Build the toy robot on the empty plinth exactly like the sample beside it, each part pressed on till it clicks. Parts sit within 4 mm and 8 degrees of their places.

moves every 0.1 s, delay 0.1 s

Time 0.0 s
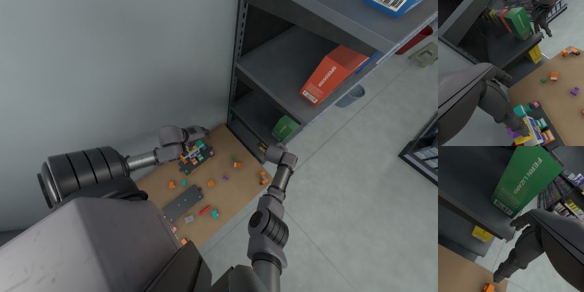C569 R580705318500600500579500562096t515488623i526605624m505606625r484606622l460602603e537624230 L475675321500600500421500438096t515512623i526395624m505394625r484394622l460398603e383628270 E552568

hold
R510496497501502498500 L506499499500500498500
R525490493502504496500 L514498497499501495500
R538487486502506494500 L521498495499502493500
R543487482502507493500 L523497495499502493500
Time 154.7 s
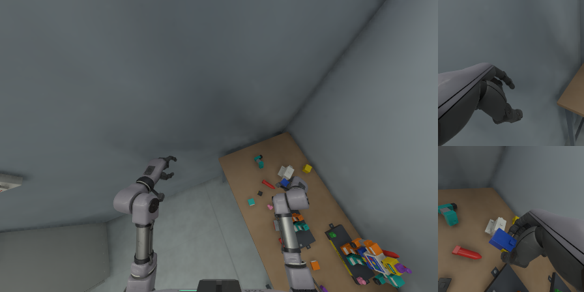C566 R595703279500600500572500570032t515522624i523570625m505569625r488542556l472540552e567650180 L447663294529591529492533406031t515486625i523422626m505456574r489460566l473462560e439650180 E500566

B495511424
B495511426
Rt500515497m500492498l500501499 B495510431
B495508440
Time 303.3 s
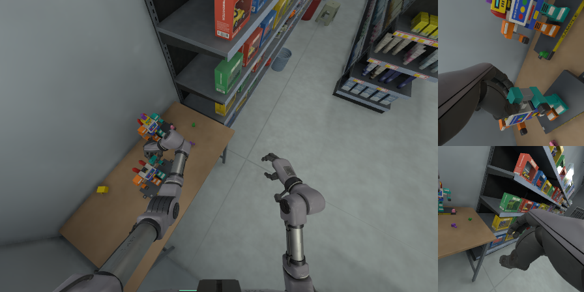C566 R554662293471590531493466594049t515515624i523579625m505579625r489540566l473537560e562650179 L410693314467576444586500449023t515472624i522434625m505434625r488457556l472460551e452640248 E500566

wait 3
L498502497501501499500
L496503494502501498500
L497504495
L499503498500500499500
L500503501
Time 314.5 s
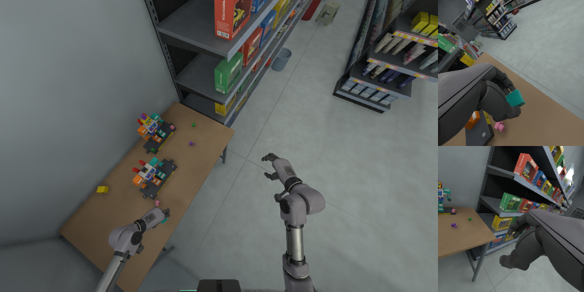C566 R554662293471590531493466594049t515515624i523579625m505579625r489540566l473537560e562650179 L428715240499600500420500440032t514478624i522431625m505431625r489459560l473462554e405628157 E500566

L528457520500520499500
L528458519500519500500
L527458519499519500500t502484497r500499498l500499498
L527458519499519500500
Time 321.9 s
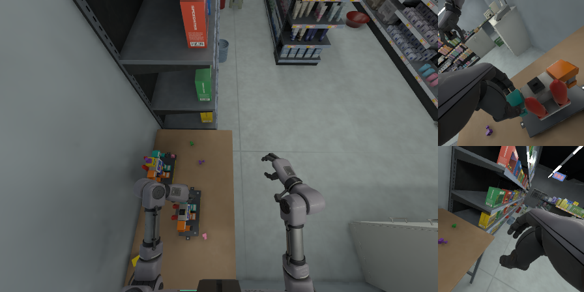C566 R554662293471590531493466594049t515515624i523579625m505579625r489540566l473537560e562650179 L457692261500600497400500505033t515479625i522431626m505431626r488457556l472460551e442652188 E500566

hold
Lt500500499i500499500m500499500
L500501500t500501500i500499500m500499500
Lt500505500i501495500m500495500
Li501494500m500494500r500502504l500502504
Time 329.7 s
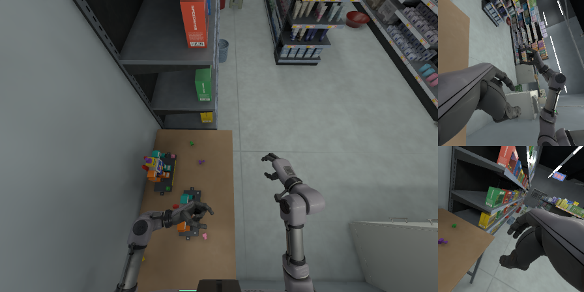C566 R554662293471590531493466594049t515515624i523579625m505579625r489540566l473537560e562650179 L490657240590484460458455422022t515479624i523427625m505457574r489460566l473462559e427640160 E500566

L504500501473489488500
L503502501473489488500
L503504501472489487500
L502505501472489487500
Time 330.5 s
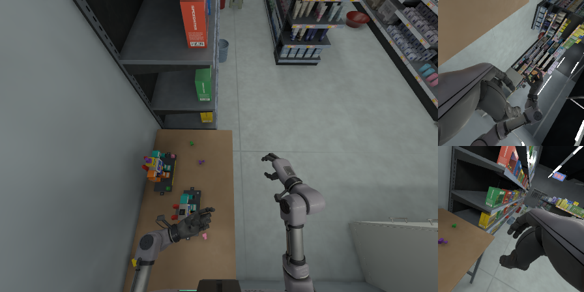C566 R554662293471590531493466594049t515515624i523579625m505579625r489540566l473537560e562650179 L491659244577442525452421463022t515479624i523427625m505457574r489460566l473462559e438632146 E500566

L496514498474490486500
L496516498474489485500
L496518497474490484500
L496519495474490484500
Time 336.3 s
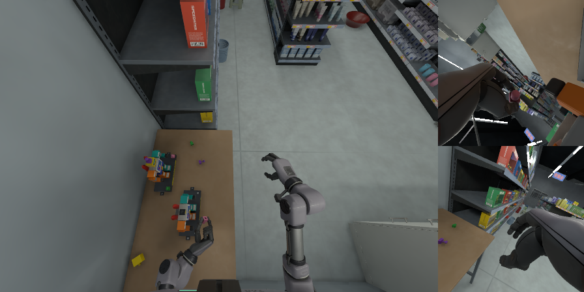C566 R554662293471590531493466594049t515515624i523579625m505579625r489540566l473537560e562650179 L484697238505496600409458503007t515469624i522438625m505455563r488458556l472461551e456623138 E500566

L504478513518513519500
L504479512519513520500
L504480511519512520500
L503481510519512520500
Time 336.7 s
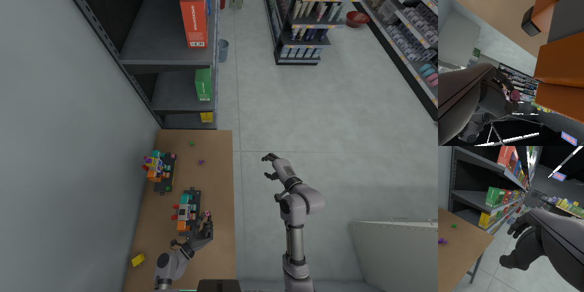C566 R554662293471590531493465594049t515515624i523579625m505579625r489540566l473537560e562650178 L487686244531472591428431503007t515469624i522438625m505455563r488457555l472460550e456624139 E500566

L503482510520512521500
L502484509519512521500
L502484508520512521500
L502486506519511520500
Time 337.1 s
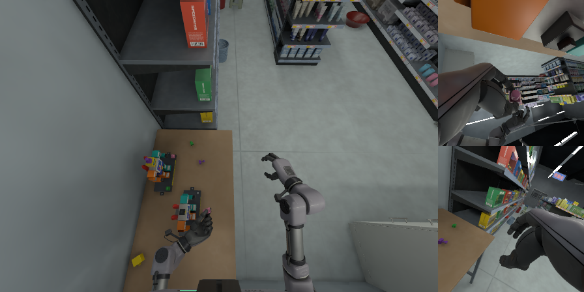C566 R554662293471590531493465594049t515515624i523579625m505579625r489540566l473537560e562650178 L489678247556462573452413491007t515469624i522438625m505455563r488457555l472460550e456626141 E500566

L502487506519511520500
L501489506519511520500
L500490506520512521500
L498491505520512521500
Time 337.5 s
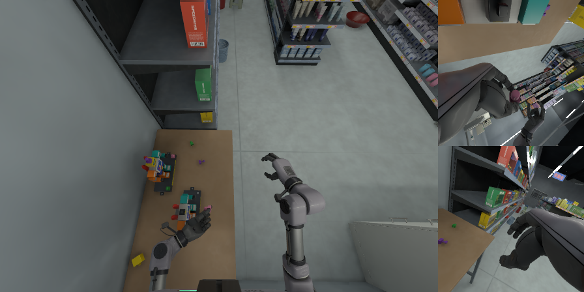C566 R554662293471590531493465594049t515515624i523579625m505579625r489540566l473537560e562650178 L490674248578464551476407472007t515469624i522438625m505455563r488457555l472460550e455628143 E500566

L497492505519511521500
L496494504519511521500
L496495504519511521500
L495496504519511521500
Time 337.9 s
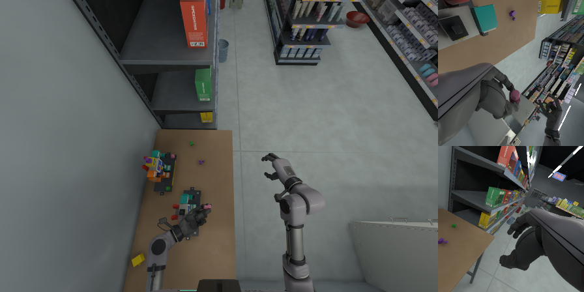C566 R554662293471590531493466594049t515515624i523579625m505579625r489540566l473537560e562650178 L489672249592477531494413452007t515469624i522438625m505455563r488457555l472460550e454630145 E500566

L494497504518511521500
L492498504518511522500
L490500504517511522500
L488502504517511522500
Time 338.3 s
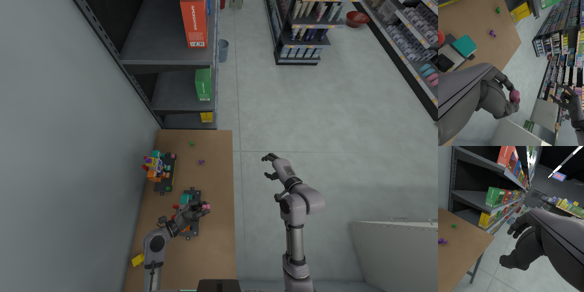C566 R554662293471590531493465594049t515515624i523579625m505579625r489540566l473537560e562650178 L487672250599502512510430430007t515469624i522438625m505455563r488457555l472460550e454632147 E500566

L489504504516511520500
L493503502510507513500
hold
L500500500500500501500
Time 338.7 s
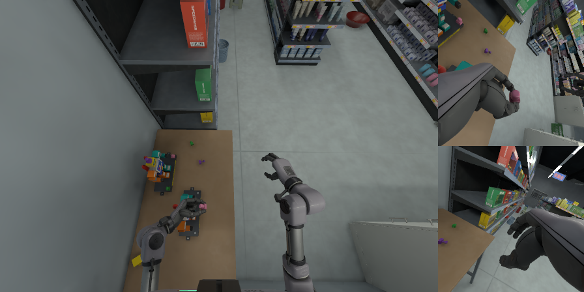C566 R554662293471590531493465594049t515515624i523579625m505579625r489540566l473537560e562650178 L483674251597523502515446417007t515469624i522438625m505455563r488457555l472460550e452634149 E500566

L500500500500500500500
hold
B504503493
B511508480
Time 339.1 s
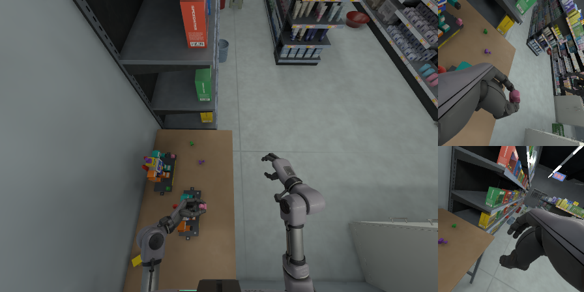C566 R554662293471591531493466594049t515515624i523579625m505579625r489540566l473537560e562650179 L483674251597524502515446417007t515469624i522438625m505455563r488457555l472460550e452634149 E500566

B519513464
B527518450
B534523439
B538526431
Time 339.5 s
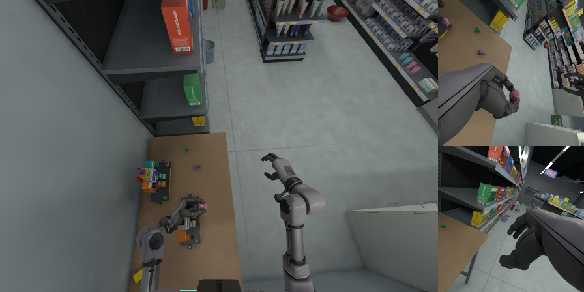C566 R554662293471590531493466594049t515515624i523579625m505579625r489540566l473537560e564650178 L483674251597523502515446417007t515469624i522438625m505455563r488457555l472460550e454634146 E500566

B541528426
B543528424
B542527426
B539525430
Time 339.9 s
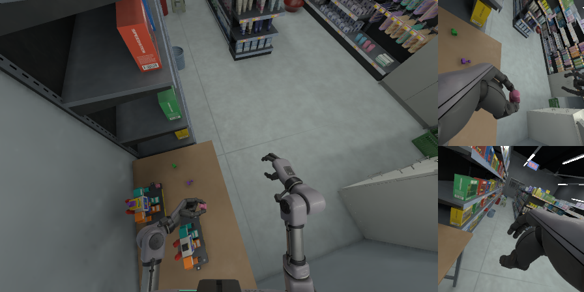C566 R554662293471590531493465594049t515515624i523579625m505579625r489540566l473537560e563650178 L483674251597524502515447417007t515469624i522438625m505455563r488457555l472460550e452634149 E500566

B535523435
B529520446
B522515459
B515511472
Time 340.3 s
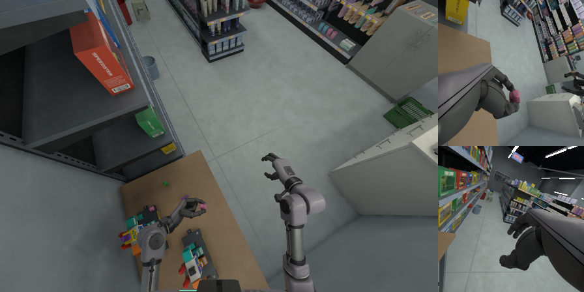C566 R554662293471590531493465594049t515515624i523579625m505579625r489540566l473537560e564650178 L483674251597524502514447417007t515469624i522438625m505455563r488457555l472460550e454634147 E500566

B507505488
hold
hold
hold
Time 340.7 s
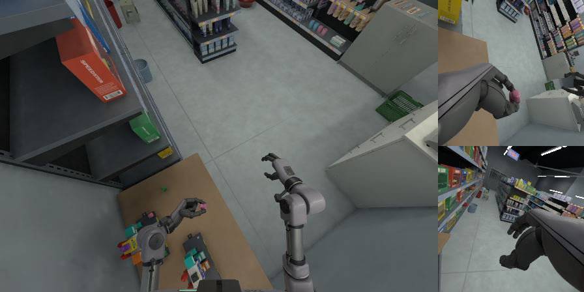C566 R554662293471590531493466594049t515515624i523579625m505579625r489540566l473537560e562650179 L483674251597523502514446417007t515469624i522438625m505455563r488457555l472460550e452634149 E500566

hold
hold
L497516490505511504500
L493532481511521507500
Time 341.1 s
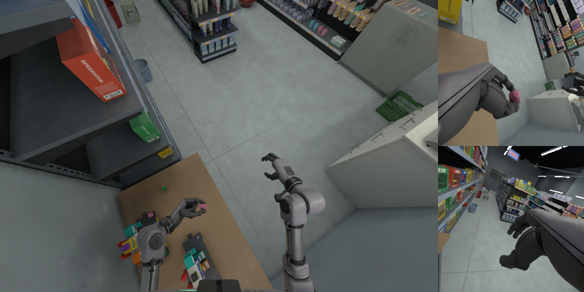C566 R554662293471590531493466594049t515515624i523579625m505579625r489540566l473537560e562650179 L483676249597525497511449415007t515469624i522438625m505455563r488457555l472460550e449634149 E500566

L489540476514527509500
L490539476514527509500
L492539476514527509500
L492539476513526510500
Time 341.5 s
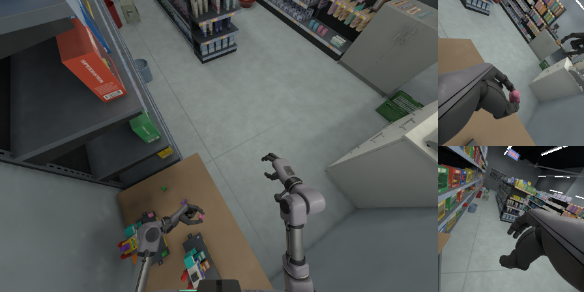C566 R554662293471590531493466594049t515515624i523579625m505579625r489540566l473537560e562650179 L479691240588538472486464408007t515469624i522438625m505455563r488457555l472460550e435637153 E500566

L492540475513527510500
L493539475513527510500
L493539475514528510500
L494539474514528509500
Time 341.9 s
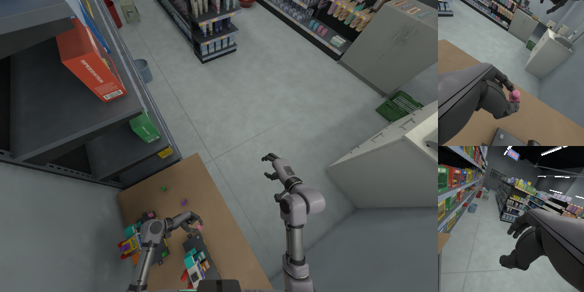C566 R554662293471590531493466594049t515515624i523579625m505579625r489540566l473537560e562650179 L474710227563559449451479415007t515469624i522438625m505455563r488457555l472460550e435641160 E500566

L494539474514527509500
L494540475514526509500
L495537481510520508500
L497531489506512505500
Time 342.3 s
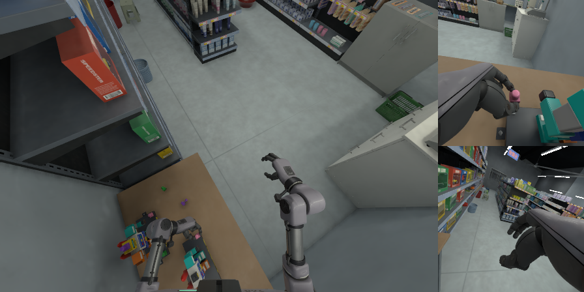C566 R554662293471590531493466594049t515515624i523579625m505579625r489540566l473537560e562650179 L471725218539573444428486432007t515469624i522438625m505455563r488457555l472460550e440643163 E500566

L498523495
L499514498501502501500
hold
hold
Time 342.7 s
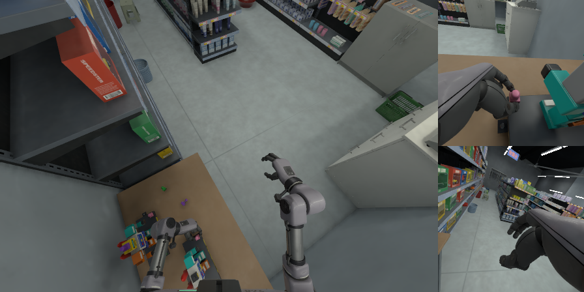C566 R554662293471590531493466594049t515515624i523579625m505579625r489540566l473537560e562650179 L470734216532576444423486437007t515469624i522438625m505455563r488457555l472460550e442645167 E500566

hold
hold
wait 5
L501504498499498500500
L501507497498496501500
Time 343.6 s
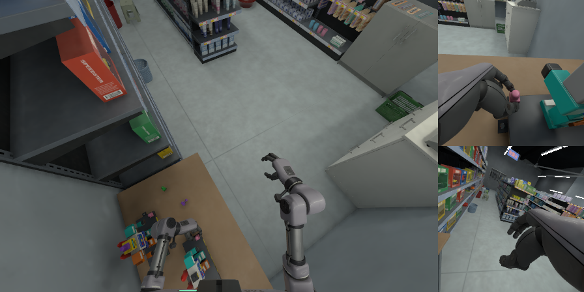C566 R554662293471590531493466594049t515515624i523579625m505579625r489540566l473537560e562650179 L470734215532576444424486437007t515469624i522438625m505455563r488457555l472460550e443645167 E500566

L500507497499496501500
L500504499
L500503500
L500503501
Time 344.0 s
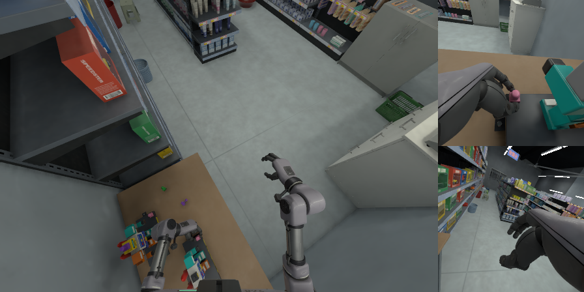C566 R554662293471590531493466594049t515515624i523579625m505579625r489540566l473537560e562650179 L470736215534576444426484434007t515469624i522438625m505455563r488457555l472460550e443645167 E500566

L500504500
L500504500
L500503500
L500503500
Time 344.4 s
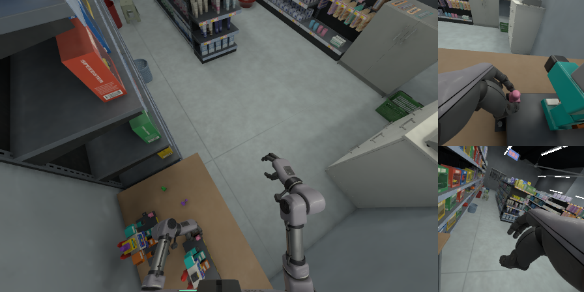C566 R554662293471590531493466594049t515515624i523579625m505579625r489540566l473537560e562650179 L470737215534576444426485434008t515470624i522439625m505455563r488457555l472460550e443646167 E500566

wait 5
Lt501493498i500506498
Lt499500500i500501500
Lt500501500i500499500
L499503499
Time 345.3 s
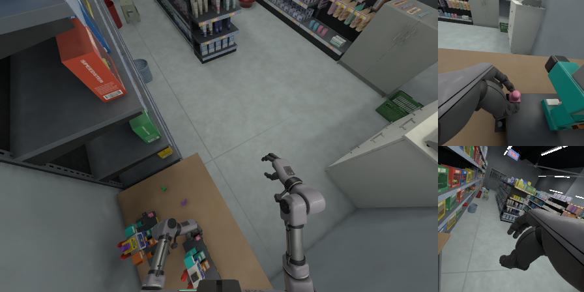C566 R554662293471590531493466594049t515515624i523579625m505579625r489540566l473537560e562650179 L470737215534576444426485434009t515472624i522439625m505455563r488457555l472460550e443646168 E500566

Lt500501500i500498500
Li500497501
Lt500503500i500495501
Li501494501
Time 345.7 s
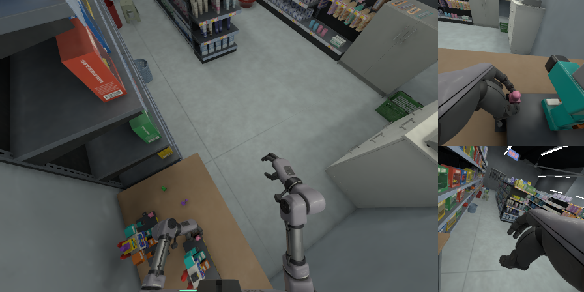C566 R554662293471590531493466594049t515515624i523579625m505579625r489540566l473537560e562650179 L470737215534576444426485434010t515473624i522439624m505455563r488457555l472460550e443646168 E500566

hold
Lt500502500i501493501
L499497500t500504500i501490502m500500502r500501502l500501501
L499488500t500504500i501487502m500501506r500501505l500501504
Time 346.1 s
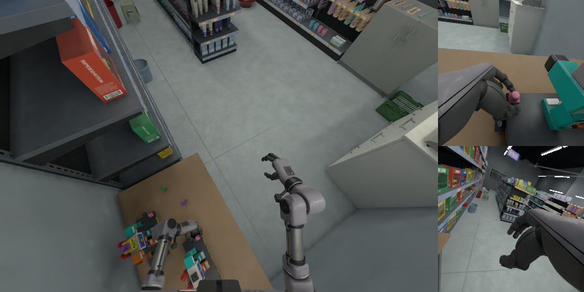C566 R554662293471590531493466594049t515515624i523579625m505579625r489540566l473537560e562650179 L470737215534576444426485434014t515476624i522437624m505455563r488457555l472460550e442646167 E500566

L497479498t500502500i501492501m500502507r500503506l501503505
L492476494i500499500m500501507r500502506l501502506
L487480492i500503500m500500505r500501505l500501505
L486487493r500500504
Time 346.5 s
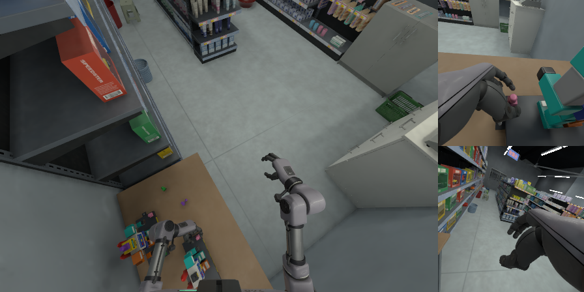C566 R554662293471590531493466594049t515515624i523579625m505579625r489540566l473537560e562650179 L468729213533576444426484434021t515478624i523427626m505457571r489460562l473463557e439642161 E500566

L490494495
Lm500500501l500500501
L499500499
hold
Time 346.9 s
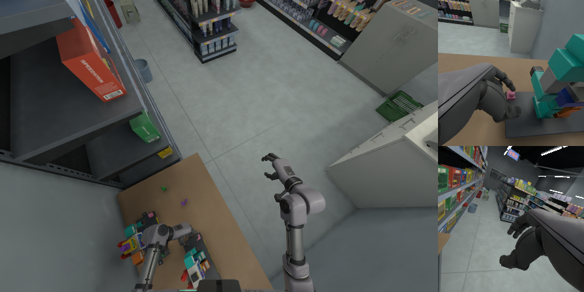C566 R554662293471590531493466594049t515515624i523579625m505579625r489540566l473537560e562650179 L464727211534576444426484434020t515478624i523429626m505457574r489460565l473463559e436641159 E500566

hold
hold
L500505500
L500509500499500500500
L500509500
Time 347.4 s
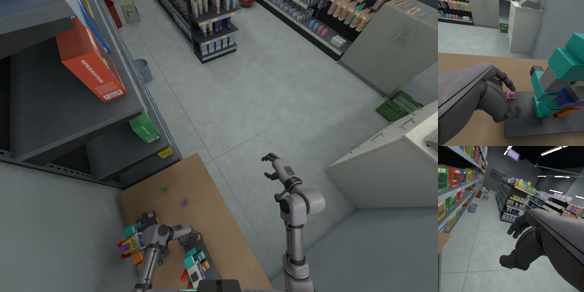C566 R554662293471590531493466594049t515515624i523579625m505579625r489540566l473537560e562650179 L464728211534576444426484434020t515478624i523429626m505457574r489460565l473463559e436642160 E500566

L500507500
L500507499500500502500
L499509498
L499510497499500503500i500496501
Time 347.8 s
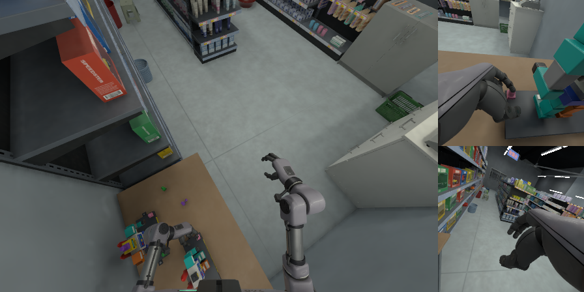C566 R554662293471590531493465594049t515515624i523579625m505579625r489540566l473537560e562650178 L465730212534575444426484434018t515478624i522434624m505457574r489460565l473463559e437642161 E500566

L497512496499501504500i501493502
L497513495i501491503
L496514494499500505500i501489504
Li501487504
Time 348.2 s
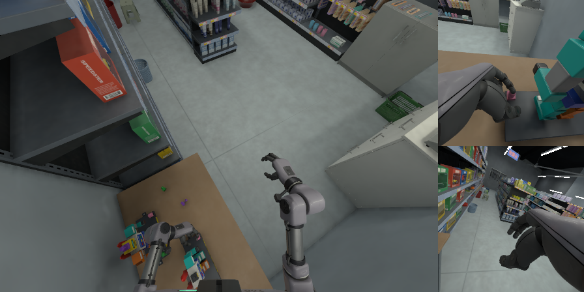C566 R554662293471590531493465594049t515515624i523579625m505579625r489540566l473537560e562650178 L466730212534575443426484435016t515478624i522437623m505457574r489460565l473463559e437643162 E500566

Li502483505
L496509495500501503500i502481505
L496505496500501501500i502479505
L497501497500500500500i502478504
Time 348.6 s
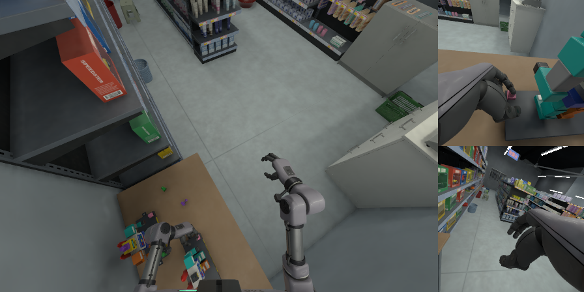C566 R554662293471590531493466594049t515515624i523579625m505579625r489540566l473537560e562650178 L465730212533575443426483435016t515478624i522437624m505457574r489460566l473463559e437642161 E500566

L499497499500500500500i502478503
L501494500
L502492501i501486501
L500493500i499507499
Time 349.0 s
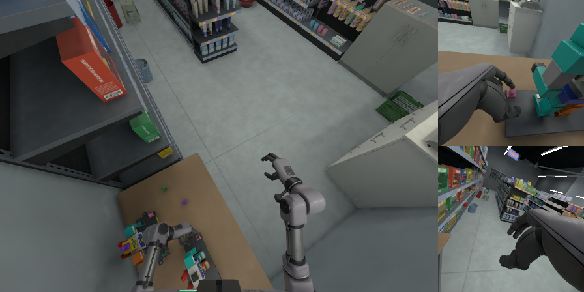C566 R554662293471590531493465594049t515515624i523579625m505579625r489540566l473537560e562650179 L464728212534575443426484435027t515478624i524415627m505457574r489460566l473463559e436641160 E500566

Li499514498
Li499513498
hold
hold
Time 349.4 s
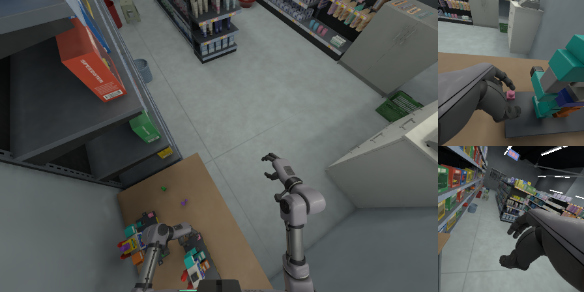C566 R554662293471590531493465594049t515515624i523579625m505579625r489540566l473537560e562650179 L464727212534575443426484435021t515478624i523428626m505457574r489460566l473463559e436641160 E500566

L500501500501499500500i500501500
hold
L500500499500500500500
L500500500
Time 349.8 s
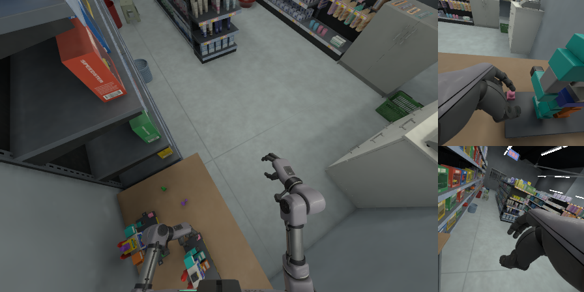C566 R554662293471590531493466594049t515515624i523579625m505579625r489540566l473537560e562650179 L464727211534576444426484434020t515478624i523429626m505457574r489460566l473463559e436641159 E500566

hold
L498498503t500502500i500498500
L490488515501499501500
L480478530501498501500
